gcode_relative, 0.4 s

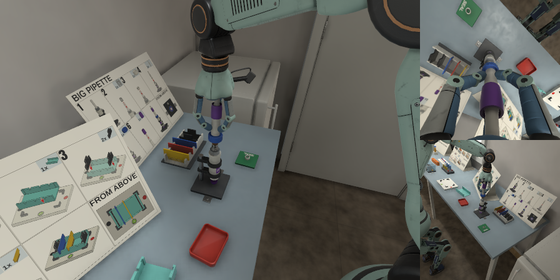R 375 -267 229, -3 0 -100, -8 100 0, 17, tips 0 -16 147, 16 9 147, -13 8 146. Camera 246 235 574, 22 -77 -61, -96 -28 1

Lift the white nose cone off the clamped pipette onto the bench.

G91 G1 X10.8 Y21.8 Z28.3 A0.0 B0.0 C0.0 S1.8
M100 (thumb) 1.0 4.7 -2.8
M100 (index) -5.7 -4.3 -4.8
M100 (middle) 4.8 -2.9 -3.8
